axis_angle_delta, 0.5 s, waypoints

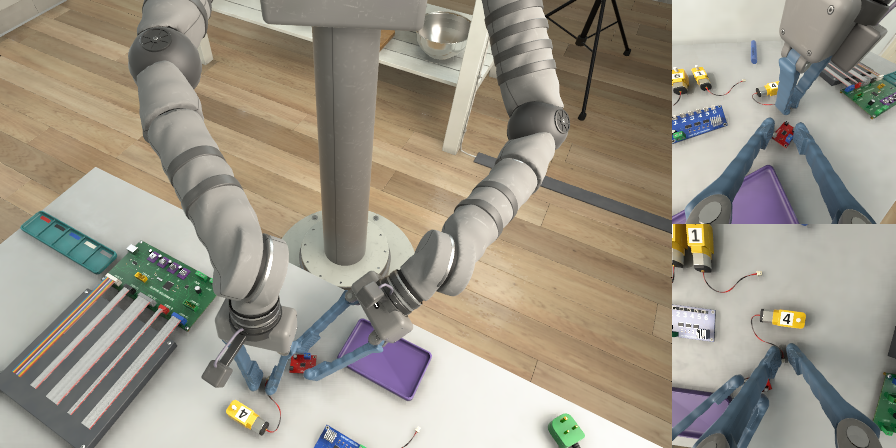R 723 -55 17, 19 -3 -98, -12 -99 0, 10. L 686 11 28, 45 -73 -51, -85 -52 0, 31. Camera 957 89 724, -61 -8 -79, -11 99 -1

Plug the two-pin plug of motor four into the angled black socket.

right position: 0.2 0.2 0.5; rotation: 0.12 0.12 0.98 2.6
left position: 0.0 0.0 0.0; gripper: 0.0
